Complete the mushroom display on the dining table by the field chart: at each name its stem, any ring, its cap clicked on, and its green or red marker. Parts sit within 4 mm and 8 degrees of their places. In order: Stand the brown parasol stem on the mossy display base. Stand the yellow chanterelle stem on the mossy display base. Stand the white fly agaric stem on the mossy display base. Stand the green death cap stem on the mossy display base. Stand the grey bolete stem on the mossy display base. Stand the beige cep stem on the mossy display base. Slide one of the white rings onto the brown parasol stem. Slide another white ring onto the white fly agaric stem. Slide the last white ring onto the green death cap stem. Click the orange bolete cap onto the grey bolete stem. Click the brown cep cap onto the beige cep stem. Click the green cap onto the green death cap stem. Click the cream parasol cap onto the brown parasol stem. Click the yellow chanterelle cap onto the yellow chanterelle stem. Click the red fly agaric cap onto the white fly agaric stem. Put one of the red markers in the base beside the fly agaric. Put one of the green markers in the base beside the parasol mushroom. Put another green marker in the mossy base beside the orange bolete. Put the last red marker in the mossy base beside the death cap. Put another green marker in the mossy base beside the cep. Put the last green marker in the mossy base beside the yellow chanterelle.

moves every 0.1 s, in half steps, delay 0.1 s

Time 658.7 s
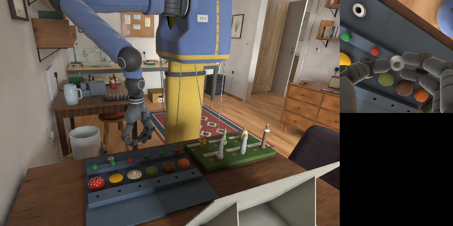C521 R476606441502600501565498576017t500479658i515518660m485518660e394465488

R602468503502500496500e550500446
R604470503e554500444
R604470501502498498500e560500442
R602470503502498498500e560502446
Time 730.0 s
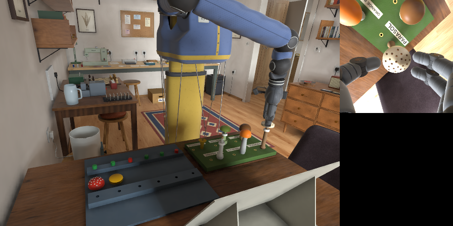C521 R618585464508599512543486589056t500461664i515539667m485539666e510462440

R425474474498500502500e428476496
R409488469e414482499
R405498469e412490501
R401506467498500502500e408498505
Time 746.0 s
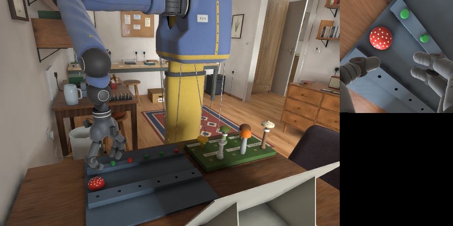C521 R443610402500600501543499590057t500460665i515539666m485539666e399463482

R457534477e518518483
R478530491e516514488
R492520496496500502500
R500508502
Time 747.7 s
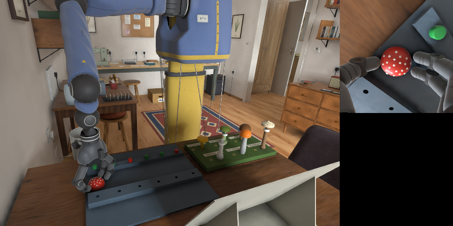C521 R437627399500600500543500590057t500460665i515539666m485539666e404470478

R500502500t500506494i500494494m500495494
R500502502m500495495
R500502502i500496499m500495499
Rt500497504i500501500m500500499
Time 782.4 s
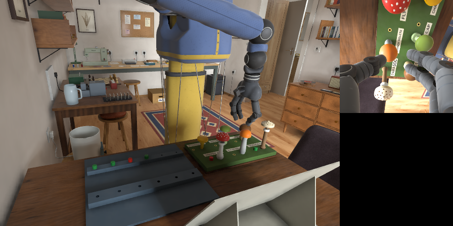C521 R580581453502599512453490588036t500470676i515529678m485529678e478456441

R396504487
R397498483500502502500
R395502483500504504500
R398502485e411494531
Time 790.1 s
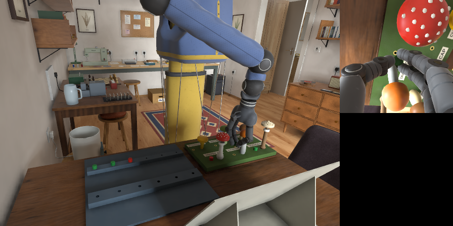C521 R580610446494599510446488583003t500486676i515510678m485514678e492470440

R506526504
R504512504
R502504504
hold
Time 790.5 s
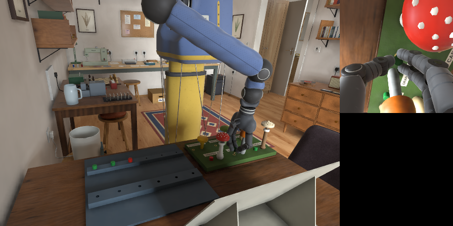C521 R581614447494599509446489583003t500486676i515510678m485514678e493473441

hold
hold
R500498502
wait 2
R500498504
R500502504
R500506502
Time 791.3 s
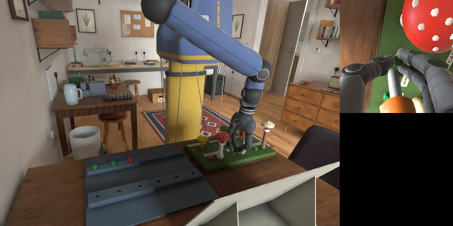C521 R581614447494599509446489583003t500486676i515510678m485514678e492473441

R502508502
R502508502
R500496502
hold
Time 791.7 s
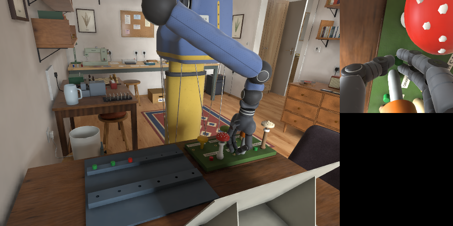C521 R581616447494599509446489583003t500486676i515509678m485514678e493474441

hold
hold
hold
Ri500498499m500492496
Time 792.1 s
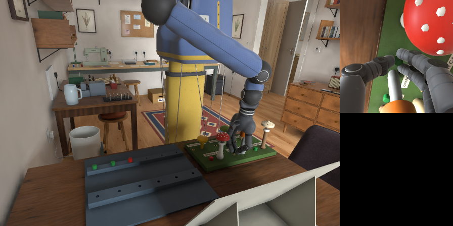C521 R581616447494599509446489583003t500486676i515510678m485514678e493474441

Rt500506498i500499500m500493497
R500500502t500504498m500494497
R500504502
R502508504t500505498i500499499
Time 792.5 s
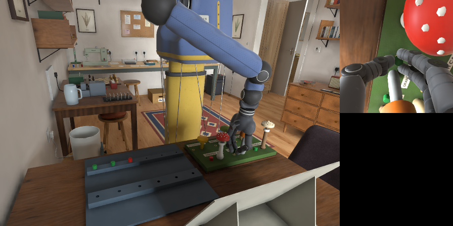C521 R581616446494599509446489583003t500486676i515510678m485514677e493474441

R500498502m500493498
Rt500506498i500499499
R500498502
Ri500498499m500492497
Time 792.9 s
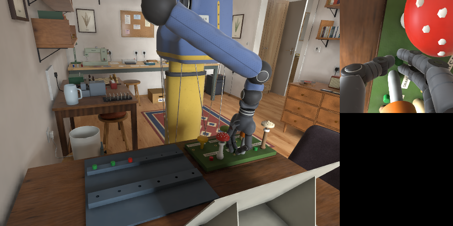C521 R580616446494599509446489583003t500486676i515510678m485514678e492474441

hold
hold
Rt500504499i500499500m500493498
R500500504
R500504504
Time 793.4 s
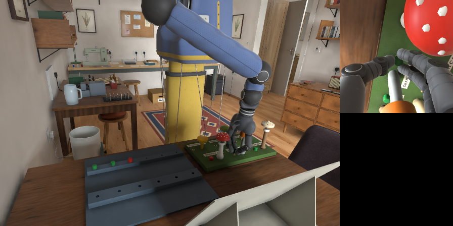C521 R581616447494599509446489583003t500486676i515510678m485514678e493474441

R500506504t500505498
R500498502t500506497i500498499m500493497
Rt500507497i500497499m500492497
hold
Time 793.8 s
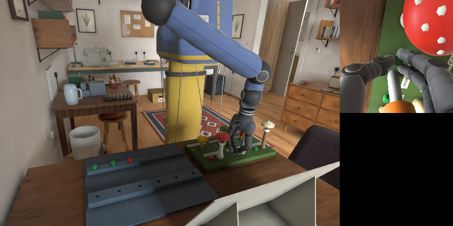C521 R580616447494599509446489583003t500486676i515510678m485513677e492474441

hold
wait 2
Rt500506497i500498499m500493497
R502500504t500504499i500499500m500494498
R502504504
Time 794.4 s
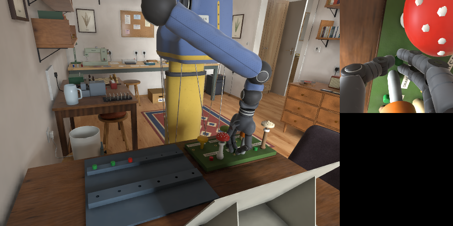C521 R581616447494599509446489583003t500486676i515510678m485513677e493474441

R500508504
R500510504t500506498
R500512502t500507497i500497499m500493497
R500510502
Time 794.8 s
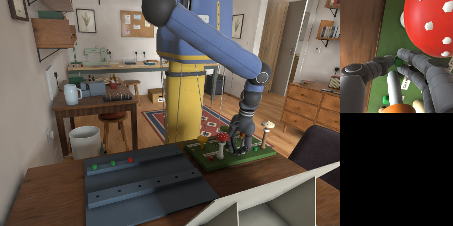C521 R581618447494599509446489583003t500486676i515511678m485513677e493475441

R500508502i500496498
R500506504i500497499m500494498
R500498502
hold
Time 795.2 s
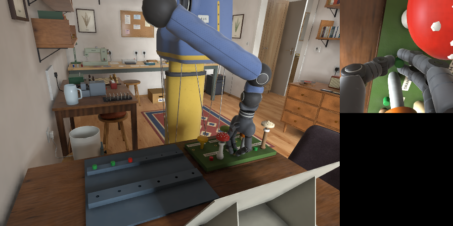C521 R581618447494599509446489583003t500487676i515511678m485513677e493476441

hold
R500498504
hold
hold
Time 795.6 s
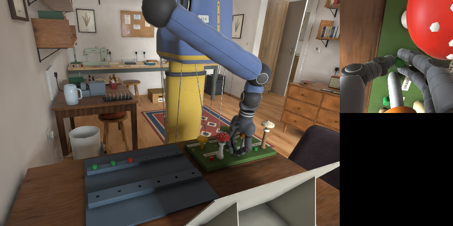C521 R581618447494599509446489583003t500487676i515511678m485513677e493476441

hold
R500502502
R500504502
R500506504
R500508504
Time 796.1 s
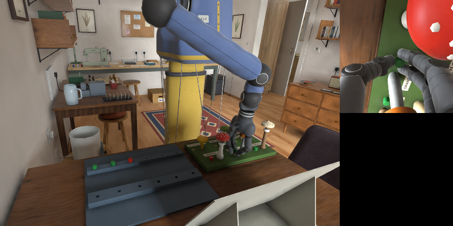C521 R581618447494599509446489583003t500487676i515511678m485513677e493476441

hold
R500498502
hold
hold
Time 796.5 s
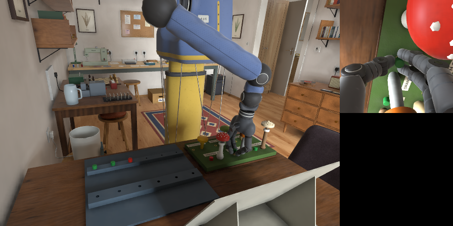C521 R581618447494599509446489583003t500487676i515511678m485513677e493476441

hold
hold
hold
hold
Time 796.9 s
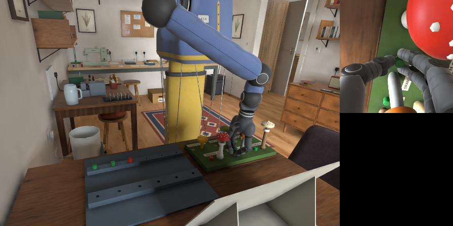C521 R581618447494599509446489583003t500487676i515511678m485513677e493476441

R500502504
R500504504
R500508502
R500510502
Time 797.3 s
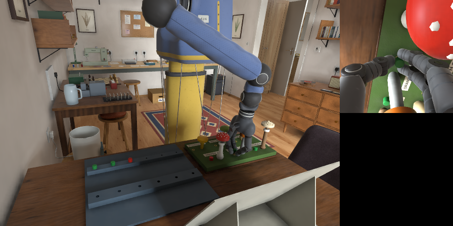C521 R581618447494599509446489583003t500487676i515511678m485513677e493476441

hold
hold
R498510504
R498514504
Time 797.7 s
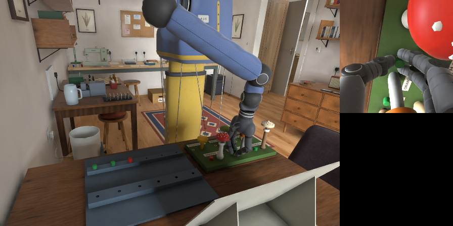C521 R581618447494599509446489583003t500487676i515511678m485513677e493476441

R498516504i500494498m500495499
R498518504
R498518502
R496514504
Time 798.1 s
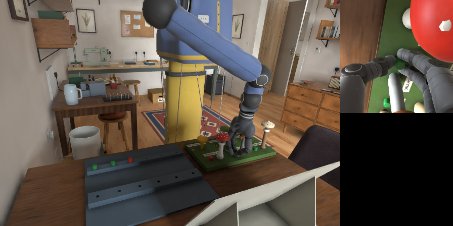C521 R581620446494599509446490584000t500489674i515510678m485515678e493477441

hold
hold
R496506506
R496502506
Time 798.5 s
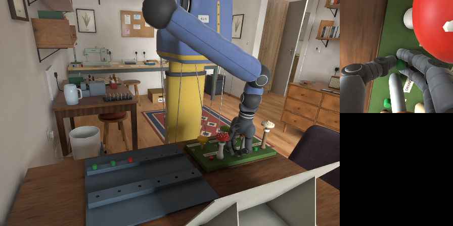C521 R581619446495600508446490583001t500489674i515510677m485515678e493477441

hold
hold
R496500504506500488500
R494498504511500476500
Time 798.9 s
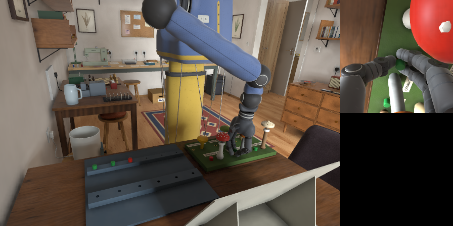C521 R581619447498599510446490583001t500489675i515509677m485514678e489477441

R492496504513502470500
R496494504511502470500
R500494502507500480500
hold
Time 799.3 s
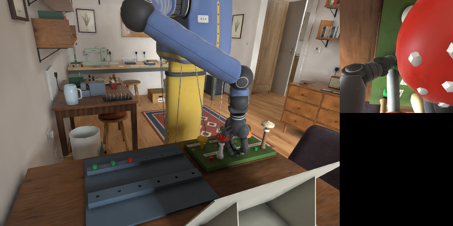C521 R580619447516597518444494583000t500488675i515508677m485514678e473480444

hold
R502498502500500498500
R500498502
hold
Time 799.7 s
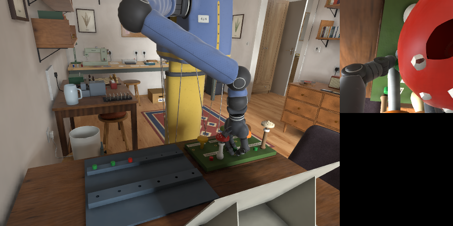C521 R580619447517597518444495583000t500488675i515508677m485514678e472480444

hold
R500500500
hold
R500502500
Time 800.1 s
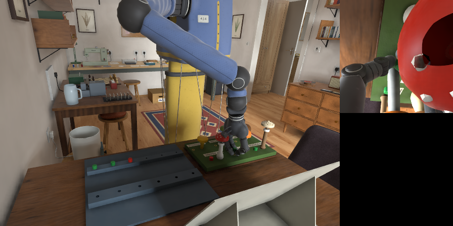C521 R580619447517597518444495583000t500488675i515508677m485514678e472481444

hold
R500504502
R500506502
hold
R500508500
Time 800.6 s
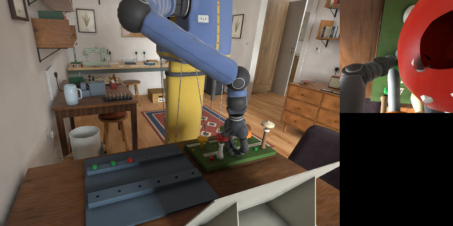C521 R580619447517597518444495583000t500488675i515508676m485514678e472481444

R500510500
R500498502
hold
hold
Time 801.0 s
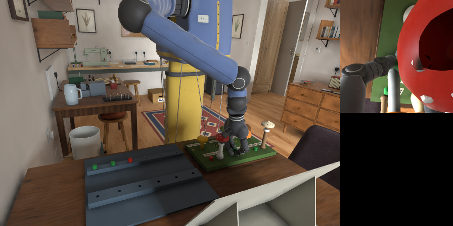C521 R580619446517597518444494583000t500488675i515508676m485514678e472481444

hold
hold
hold
R502498502
hold
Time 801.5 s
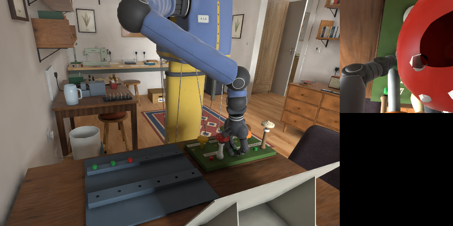C521 R580619446517597518444495583000t500488675i515508676m485514678e472481444

hold
hold
R500498502
R498500500
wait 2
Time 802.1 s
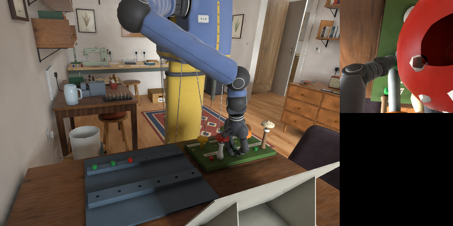C521 R580619446517597518444495583000t500488675i515508677m485514678e471481444

R500502502
R500504502
R500506502
hold
R500508500
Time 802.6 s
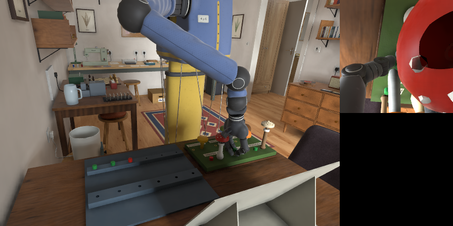C521 R580619446517597518444495583000t500488675i515507676m485514678e472481444

R500510500
R500498502
hold
hold
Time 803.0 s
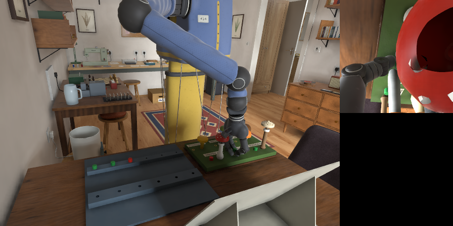C521 R580619446517597518444494583000t500488675i515508676m485514678e472481444

hold
hold
hold
R502498502500500502500
R504498504496500512500
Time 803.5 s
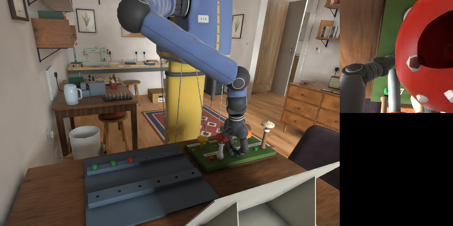C521 R580619446517597518444494583000t500488675i515507676m485514678e472481444

R508496506491500522500
R510494506487500530500
R508492504487500530500
R506492504493500520500
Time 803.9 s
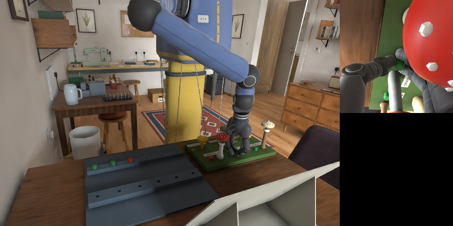C521 R581618447501599511446491584000t500488675i515508677m485514678e488478442

hold
hold
hold
R502498502
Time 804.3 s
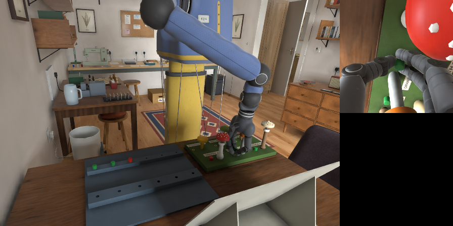C521 R581618447495599510447489584000t500488675i515508677m485514678e491477441

R504498502
R504498502
R504498502
R504498502498500500500
